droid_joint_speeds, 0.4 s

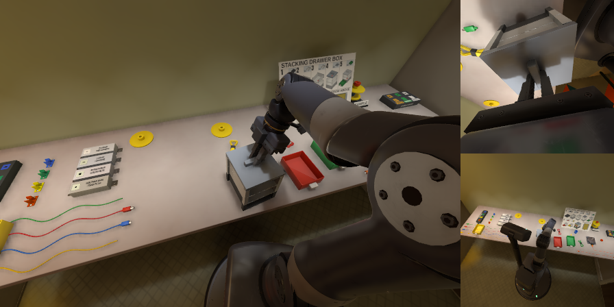R joints -8 8 97 19 83 -115, 358 115 184, -17 30 -94, -87 -49 0, 15. Torso joints 392. Base. Camera 17 161 613, 64 6 -77, 9 -100 0

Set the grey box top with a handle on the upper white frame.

[0.00, 0.01, 0.01, 0.00, -0.01, 0.00, 1.00, 0.000, 0.000, 0.000, 0.000]
